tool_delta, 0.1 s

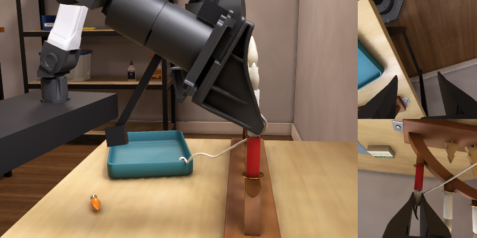R 80 119 484, 86 50 -6, 7 1 100, 13. L 12 170 973, 6 100 0, 35 -2 94, 75. Camera 257, 0 23 97, 100 1 0

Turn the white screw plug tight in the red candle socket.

R500500500523500513496 L500500500
